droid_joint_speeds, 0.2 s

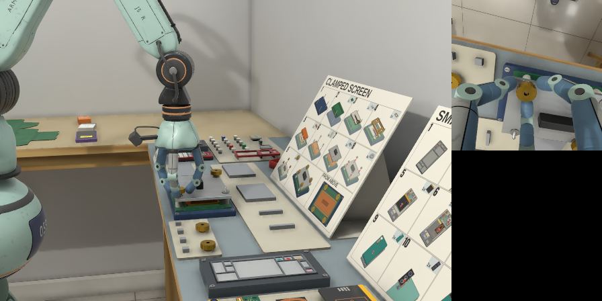R joints 10 17 126 2 30 -84, 361 -72 58, -1 -1 -100, 30 95 -1, 30, tips 0 -23 146, 20 12 147, -20 12 147. Torso joints 274. Base. Camera 250 -1191 410, 18 95 -24, 98 -19 -1

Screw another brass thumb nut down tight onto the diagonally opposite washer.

[-0.01, -0.01, 0.02, -0.03, -0.04, -2.19, 0.79, 0.000, 0.000, 0.000, 0.000, 0.000, 0.000, 0.000, 0.000, 0.000, 0.000, 0.000, 0.000, 0.00]
